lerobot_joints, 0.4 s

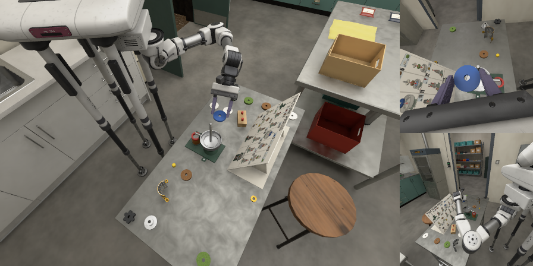R joints -33 90 76 122 66 59 22, 545 -331 287, -24 -68 -70, -95 32 1, 55. Torso joints 676. Base. Camera 478 -847 928, -3 54 -84, 100 -2 -5
{"j1.pos": -33.5, "j2.pos": 89.7, "j3.pos": 75.8, "j4.pos": 122.1, "j5.pos": 66.1, "j6.pos": 59.2, "j7.pos": 22.2, "grip.pos": 50, "t1.pos": 675.9, "forward.pos": 0.0, "left.pos": 0.0, "turn_left.pos": 0.0}

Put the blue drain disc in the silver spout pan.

{"j1.pos": -32.2, "j2.pos": 90.7, "j3.pos": 76.4, "j4.pos": 124.6, "j5.pos": 67.9, "j6.pos": 56.8, "j7.pos": 18.2, "grip.pos": 44, "t1.pos": 675.9, "forward.pos": 0.0, "left.pos": 0.0, "turn_left.pos": 0.0}
